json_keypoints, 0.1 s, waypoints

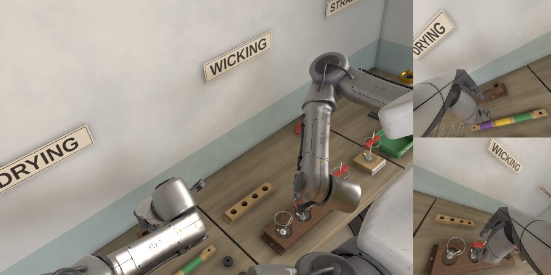R 413 -80 169, 22 2 -98, 86 -47 19, 15, tips 15 29 134, 16 73 135, 7 47 80, -11 43 71. L 553 292 251, 0 0 -100, -97 -26 0, 14, tips 15 -29 134, 16 -71 136, 7 -47 80, -11 -44 71. Base. Camera -53 475 1040, 66 -40 -64, -61 -78 -14
{"right": {"points": [387.2, -81.8, 286.4, 398.4, -71.7, 166.1, 428.4, -87.9, 172.5], "thumb": [15.0, 28.7, 133.7], "index": [16.5, 72.8, 135.4], "middle": [6.8, 46.5, 79.8], "ring": [-10.8, 43.4, 70.8]}, "left": {"points": [553.0, 292.6, 371.1, 536.7, 287.7, 251.1, 569.1, 296.6, 251.1], "thumb": [15.0, -29.3, 134.4], "index": [16.4, -71.0, 135.5], "middle": [7.0, -47.3, 80.1], "ring": [-10.8, -43.5, 71.1]}, "base": [0.0, 0.0, 0.000]}

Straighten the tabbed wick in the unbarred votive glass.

{"right": {"points": [369.3, -51.0, 279.5, 389.1, -42.0, 160.2, 416.6, -63.2, 168.5], "thumb": [14.8, 28.3, 133.7], "index": [15.9, 72.8, 135.2], "middle": [6.5, 47.3, 78.7], "ring": [-10.8, 43.3, 70.7]}, "left": {"points": [553.0, 292.7, 371.1, 536.6, 287.8, 251.1, 569.2, 296.5, 251.1], "thumb": [14.5, -29.0, 134.4], "index": [16.6, -70.4, 135.4], "middle": [6.9, -47.1, 78.2], "ring": [-10.8, -43.9, 71.4]}, "base": [0.4, -0.3, 0.000]}
